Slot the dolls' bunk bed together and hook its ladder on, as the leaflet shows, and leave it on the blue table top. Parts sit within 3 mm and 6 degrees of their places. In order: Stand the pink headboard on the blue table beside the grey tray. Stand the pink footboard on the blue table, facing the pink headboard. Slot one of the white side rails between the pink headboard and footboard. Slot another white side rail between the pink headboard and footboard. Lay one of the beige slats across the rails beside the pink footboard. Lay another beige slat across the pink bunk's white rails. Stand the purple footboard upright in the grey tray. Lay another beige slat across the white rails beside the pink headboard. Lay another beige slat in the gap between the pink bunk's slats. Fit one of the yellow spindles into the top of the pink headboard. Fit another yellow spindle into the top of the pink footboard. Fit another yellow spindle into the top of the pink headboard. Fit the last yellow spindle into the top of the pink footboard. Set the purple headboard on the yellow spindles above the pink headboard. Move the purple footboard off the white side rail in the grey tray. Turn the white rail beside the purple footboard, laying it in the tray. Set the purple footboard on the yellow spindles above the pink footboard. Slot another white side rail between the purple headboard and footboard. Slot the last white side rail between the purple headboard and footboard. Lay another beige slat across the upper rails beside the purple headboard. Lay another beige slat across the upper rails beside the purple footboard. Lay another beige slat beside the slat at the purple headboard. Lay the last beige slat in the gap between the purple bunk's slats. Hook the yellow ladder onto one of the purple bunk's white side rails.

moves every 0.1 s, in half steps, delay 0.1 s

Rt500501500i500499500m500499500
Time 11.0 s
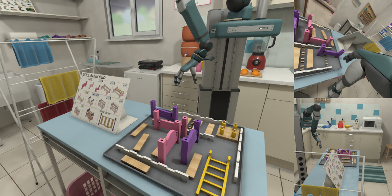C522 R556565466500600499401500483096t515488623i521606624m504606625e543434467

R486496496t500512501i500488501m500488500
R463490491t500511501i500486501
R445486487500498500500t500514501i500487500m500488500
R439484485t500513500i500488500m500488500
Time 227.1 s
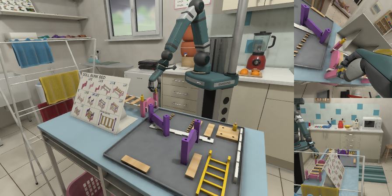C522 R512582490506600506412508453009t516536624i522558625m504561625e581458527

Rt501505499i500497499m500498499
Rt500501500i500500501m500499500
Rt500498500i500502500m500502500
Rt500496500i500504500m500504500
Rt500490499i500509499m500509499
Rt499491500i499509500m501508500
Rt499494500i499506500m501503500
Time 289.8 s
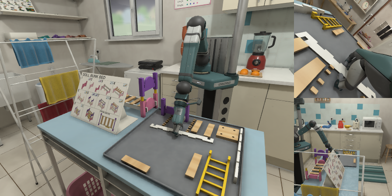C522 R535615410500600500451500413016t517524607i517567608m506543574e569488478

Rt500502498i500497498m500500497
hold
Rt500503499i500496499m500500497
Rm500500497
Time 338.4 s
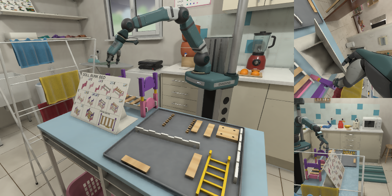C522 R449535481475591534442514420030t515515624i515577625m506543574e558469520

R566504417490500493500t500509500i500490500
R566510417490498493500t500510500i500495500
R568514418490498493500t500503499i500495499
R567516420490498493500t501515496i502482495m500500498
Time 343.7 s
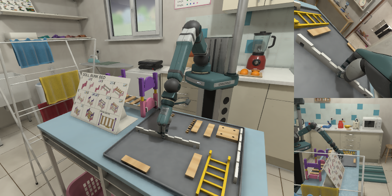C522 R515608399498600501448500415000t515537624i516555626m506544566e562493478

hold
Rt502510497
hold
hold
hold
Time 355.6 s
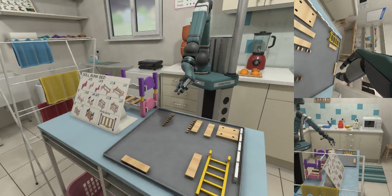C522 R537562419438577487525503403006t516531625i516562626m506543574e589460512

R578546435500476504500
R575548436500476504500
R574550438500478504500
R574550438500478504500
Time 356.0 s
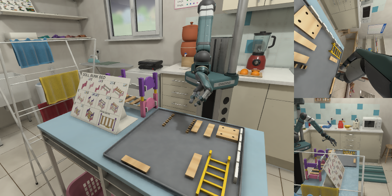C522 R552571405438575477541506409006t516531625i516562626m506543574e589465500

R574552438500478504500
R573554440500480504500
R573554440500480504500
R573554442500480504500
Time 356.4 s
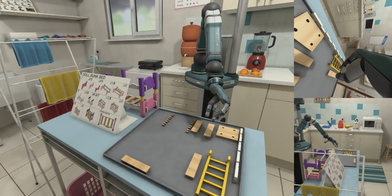C522 R569584389440573467556509418006t516531625i516562626m506543574e592475483

R572554444500482504500
R567550446498484504500
R561544450498486504500
R548534464498488504500
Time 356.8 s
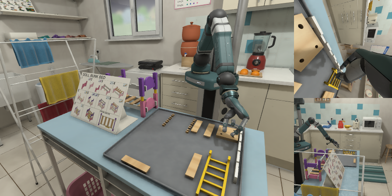C522 R582595377442571459566511426006t516531625i516562626m506543574e597485472

R534524475499492502500
R518512488
R508504497
hold
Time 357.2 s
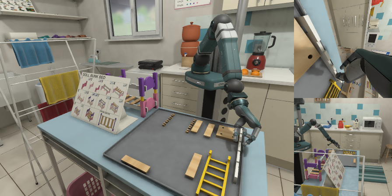C522 R588599372443570457569512429006t516531625i516562626m506543574e598488470

hold
R501518498
R499536497
R499536497
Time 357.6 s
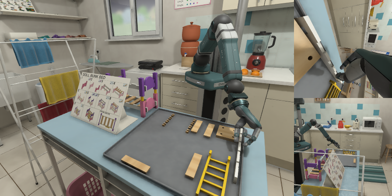C522 R589601372444570456570512429006t516531625i516562626m506543574e598489469

R500524500
R500510500
R500504500
hold
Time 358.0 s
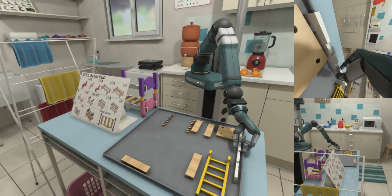C522 R588606371444570456569512429006t516531625i516562626m506543574e598493466

hold
Rt499507500i500495500
hold
Rt500507500i501494500
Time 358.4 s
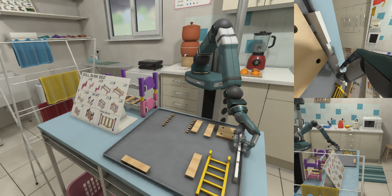C522 R588606371444570456569512429003t515534625i515560626m506543574e598493466

Rt500506500i501494500
Rt501504499i501496499
Rt501507497i501493497m500500498
Rt501511495i501489495m500500497
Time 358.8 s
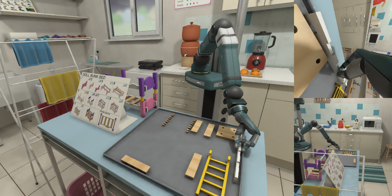C522 R588606371444570456569512429000t515537625i516557626m506543574e598493466

Rm500500497
Rt501512496i502489496m500500497
Rm500500497
Rm500500497
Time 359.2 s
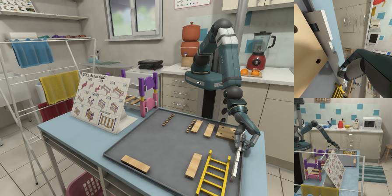C522 R588606371444570456569512429000t515538624i516556625m506544570e598493466

Rt502511497m500500497
hold
Rt503511497m500500497
Rm500500498
hold
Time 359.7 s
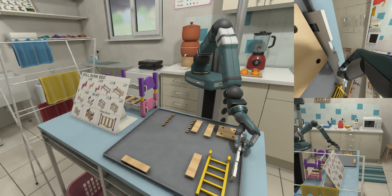C522 R588606371444570456569512429000t515538625i516556625m507544567e598493466

hold
hold
Rt502511496
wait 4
R499476502
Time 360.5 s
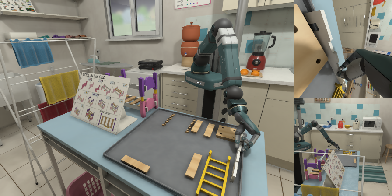C522 R588606371444570456570512429000t515538624i516556625m507544566e598493466

R499452502
R495440507
R490440513500502500500
R474440530501506498500
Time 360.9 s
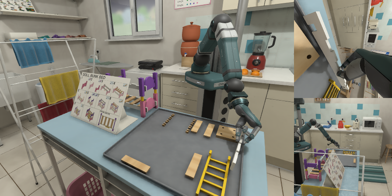C522 R588596372443570456569512429000t516538624i516556625m507544566e598488470

R457444551502512496500
R445446563502514496500
R440448570502516496500
R440448570502518494500
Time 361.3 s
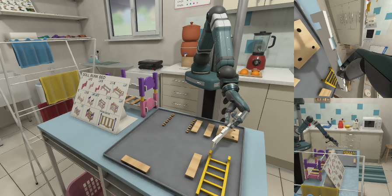C522 R577583386441572462562510422000t516538624i516556625m507544566e595474484

R437448571502518494500
R435448570502520494500
R435450570502520494500
R435450570502520496500
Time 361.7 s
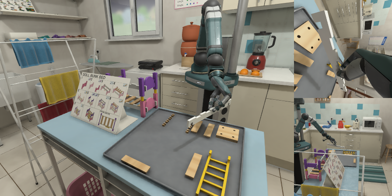C522 R566573400440575470553509415000t516538624i516556625m507544566e593466496

R435448570502520496500
R435448572502522494500
R435450572502522494500
R435450572502524494500
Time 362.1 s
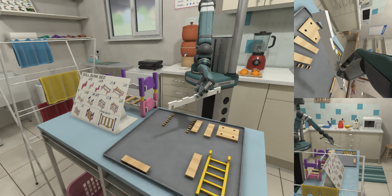C522 R553562415439577480539507408000t516538624i516556625m507544566e593459512

R435450572502524496500
R434450574500526496500
R432452573500526496500
R431454575502526496500
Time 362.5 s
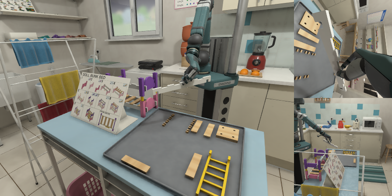C522 R539550433440580492520506402000t516538624i516556625m507544566e597456529

R431454575502528494500
R431454575501528494500
R430454577500530496500
R430456579500530496500
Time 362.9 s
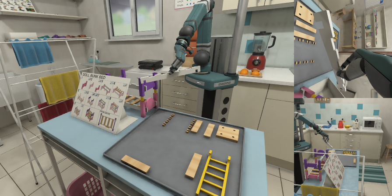C522 R527541447443582503502505400000t516538624i516556625m507544566e601455536

R430458579500530496500
R428460578500530496500
R427460580499530497500
R426464582499532497500
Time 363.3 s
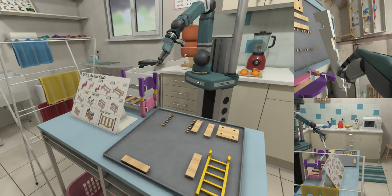C522 R514533463448584514481505402000t516538624i516556625m507544566e605455540

R427468584500532496500
R427472584500532496500
R425476585497532497500
R424482587497532497500
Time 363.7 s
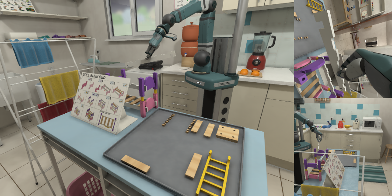C522 R498526483457587525456504410000t516538624i516556625m507544566e605455539

R426488588497532497500
R425492590497530497500
R427498589499528497500
R437508577499524497500
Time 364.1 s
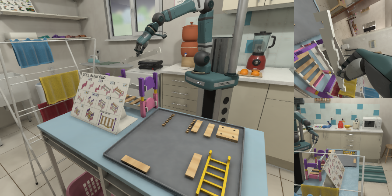C522 R483524501466589532437504422000t516538624i516556625m507544566e598455536

R447516562498520499500
R468526541498512499500
R485530520
R497520507
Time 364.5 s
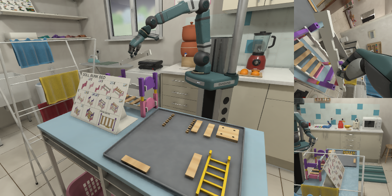C522 R476528509471590534430504429000t516538624i516556625m507544566e593456535

hold
hold
R499500502
R499500502500500500500
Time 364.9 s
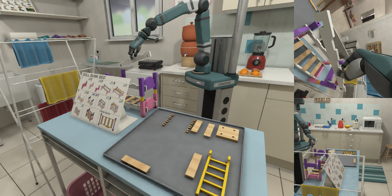C522 R476530509470589534430504429000t516538624i516556625m507544566e592456534

hold
R501504498501498503500
R503512497504494506500
R506516496505492509500
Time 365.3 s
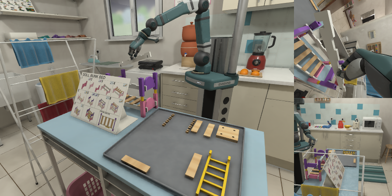C522 R476531509468588534431503427000t516538624i516556625m507544566e592456535

R508518497507490509500
R508520497507490509500
R508524497507490509500
R505534498505492509500
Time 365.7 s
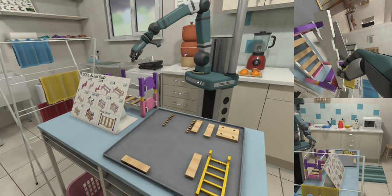C522 R477536509459584536437502422000t516538624i516556625m507544566e594456535

R503550497502496505500
R503556499
R500550500
R500540500
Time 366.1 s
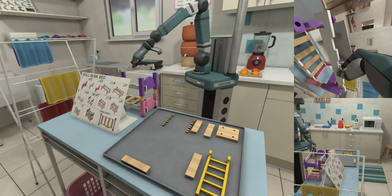C522 R478545509456583536438501421000t516538624i516556625m507544566e591456534

R503536499
R501534498
R500532500
R503530499
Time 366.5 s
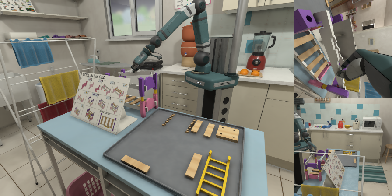C522 R478554509456583536438501421000t516538624i516556625m507544566e585457533

R503526497
R503514497
R501500498501500498500
R500492500
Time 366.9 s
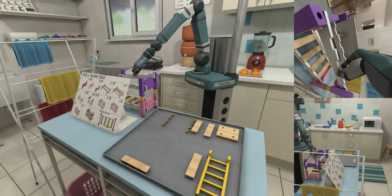C522 R478558508456583536438501421000t516538624i516556625m507544566e583457532

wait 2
R500498500
hold
R503498499
R506496496
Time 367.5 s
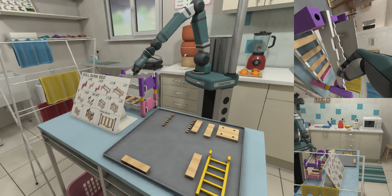C522 R478557508457583536439502421000t516538624i516556625m507544566e584457532

R506498496
R503502497500500500500
R501506498
R500510500
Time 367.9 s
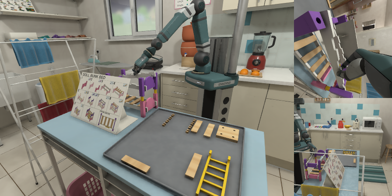C522 R479557507457583535439502421000t516538624i516556625m507544566e585457532

R502512501
R502514501
R500510500
R498504499
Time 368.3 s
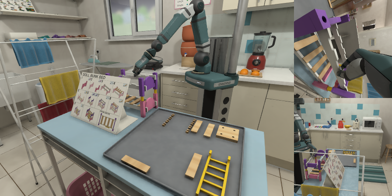C522 R479560508457583535439502421000t516538624i516556625m507544566e583457532

hold
hold
R500506500
R501514498
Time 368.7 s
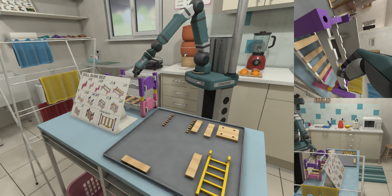C522 R479560507457583535439502421000t516538624i516556625m507544566e583457532

R503516499
R503512499498500499500
R503508499
R503506499
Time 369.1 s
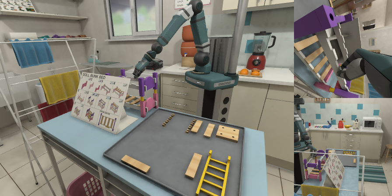C522 R480563507457583535439501421000t516538624i516556625m507544566e581458531

R503506499
R503508499
R501510498
R501512498498502499500
